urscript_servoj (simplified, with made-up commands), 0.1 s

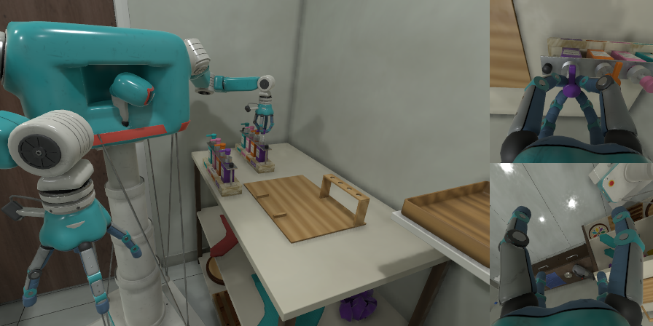R joints 68 46 -69 92 -100 86 148, 485 -202 215, 0 0 -100, 0 100 0, 126, tips 0 -73 123, 72 0 123, 0 72 123, -72 0 123. L joints -55 41 54 115 68 -96 -1, 22 638 194, 0 1 -100, -88 -48 0, 19, tips 0 17 123, 16 0 123, 0 -16 123, -17 0 123. Torso joints 583. Base. Camera 867 -232 542, -68 62 -40, 66 75 4
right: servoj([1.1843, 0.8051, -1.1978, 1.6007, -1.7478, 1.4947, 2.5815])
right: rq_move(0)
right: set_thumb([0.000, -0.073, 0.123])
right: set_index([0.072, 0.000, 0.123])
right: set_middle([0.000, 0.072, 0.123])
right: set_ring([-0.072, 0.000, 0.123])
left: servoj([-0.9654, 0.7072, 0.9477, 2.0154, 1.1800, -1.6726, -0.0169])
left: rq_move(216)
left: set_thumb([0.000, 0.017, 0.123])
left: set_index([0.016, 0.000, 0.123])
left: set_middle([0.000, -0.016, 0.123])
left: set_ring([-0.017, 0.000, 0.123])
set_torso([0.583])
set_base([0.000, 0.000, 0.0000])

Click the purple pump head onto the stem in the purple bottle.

left: servoj([-0.9646, 0.7088, 0.9478, 2.0131, 1.1821, -1.6725, -0.0180])
left: rq_move(247)
left: set_thumb([0.000, 0.006, 0.118])
left: set_index([-0.002, 0.001, 0.114])
left: set_middle([0.001, 0.002, 0.114])
left: set_ring([0.000, 0.001, 0.114])
